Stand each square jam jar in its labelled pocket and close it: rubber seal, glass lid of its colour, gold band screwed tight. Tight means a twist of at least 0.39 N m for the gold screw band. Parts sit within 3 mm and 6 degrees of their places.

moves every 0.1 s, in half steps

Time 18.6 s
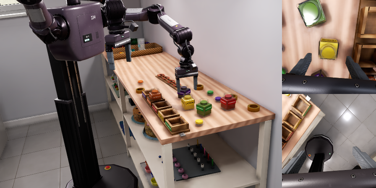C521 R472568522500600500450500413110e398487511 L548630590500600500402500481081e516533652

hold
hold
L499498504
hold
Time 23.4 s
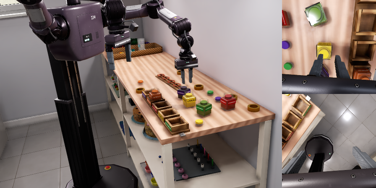C521 R471568523500600500450500413110e398487511 L548618591500600500402500482020e516526654

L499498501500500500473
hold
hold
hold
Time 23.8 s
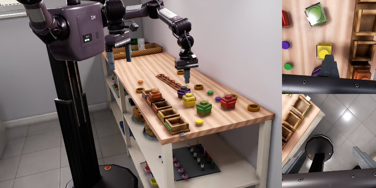C521 R472568523500600500450500413110e398487511 L548618591500600500402500482000e516526654

L503520517500498500540
L510540532500496500540
L513550538500496500540
L512546531500496500540
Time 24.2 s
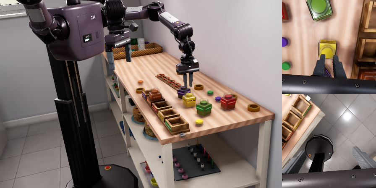C521 R472568523500600500450500413110e398487511 L551627597500600500402500479025e517529657

L506528520500498500540
L500508508500500500540
L496498501500500500535
hold
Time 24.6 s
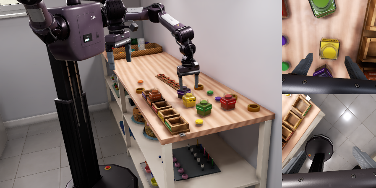C521 R471568523500600500450500413110e398487511 L551630598500600500402500479081e517531658

hold
hold
hold
L499526501499498499500
L499554501
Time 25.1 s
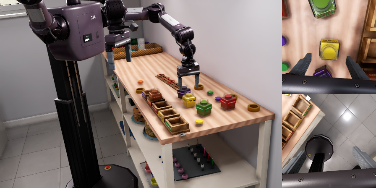C521 R471568523500600500450500413110e398487511 L551632598500600500402500478081e517533657

L499566501
L497562500
L496544501
L499522501
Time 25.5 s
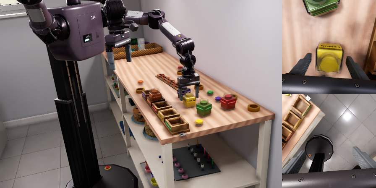C521 R472568523500600500450500413110e398487511 L551645598500600500402500478081e516540654

L500508503
hold
hold
L496498501500500500460
L497498503500500500460
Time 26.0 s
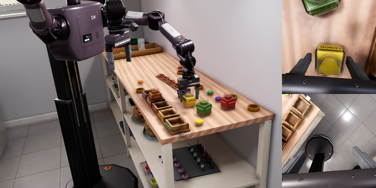C521 R472568523500600500450500413110e398487511 L551646598500600500402500478081e515541654

L499498501500500500460
hold
L496498501500500500460
L497498503500500500460
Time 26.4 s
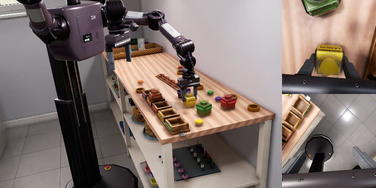C521 R472568523500600500450500413110e398487511 L551646598500600500402500478059e515541653

L497498503500500500490
L497498503500500500490
L497498503500500500490
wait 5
L496468499e501480496
L490440493e503464503
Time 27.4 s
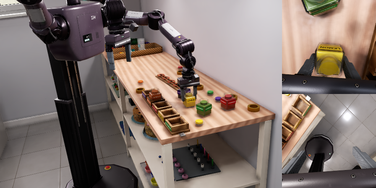C521 R472568523500600500450500413110e398487511 L551644598500600500402500478059e516539654

L473432473e501466493
L451442452500498500500e497476475
L441458437
L437474433500498500500
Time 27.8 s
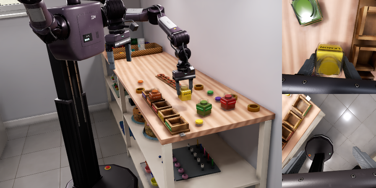C521 R472568523500600500450500413110e398486511 L543632588500600500403500477059e516533651

L436486431
L436488431500498500500
L436492431
L436496434499498501500
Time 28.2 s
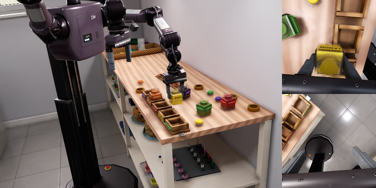C521 R472568523500600500450500413110e398486511 L529631572500600500403500476059e512535640

L444506443499498501500e473512439
L459514457499498499500e475510448
L476510476
hold
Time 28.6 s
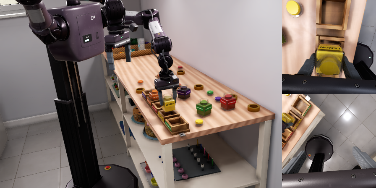C521 R471568522500600500450500413110e398487511 L519633562500600500403500475059e507537631

hold
hold
hold
hold
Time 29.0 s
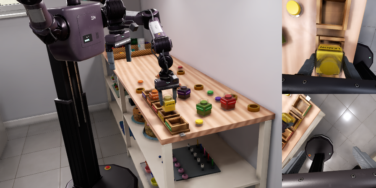C521 R472568523500600500450500413110e398487511 L520633562500600499403500475059e507537631

L497508503
L497520503501500501500
L499526504
L499524504
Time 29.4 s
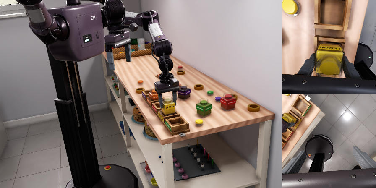C521 R471568522500600500450500413110e398487511 L519637562500600500403500475059e506539629

L499526504
L499524504
L499514504
L497508503499500499514
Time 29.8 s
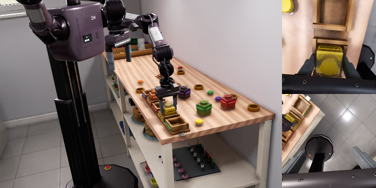C521 R471568523500600500450500413110e398487511 L519643562500600500403500474059e505542628

hold
hold
hold
hold
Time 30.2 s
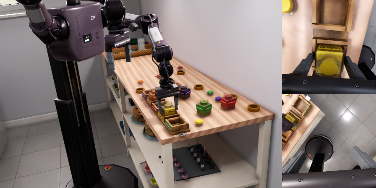C521 R471568523500600500450500413110e398487511 L519643562500600500403500474073e505543628

hold
hold
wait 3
L500498506
hold
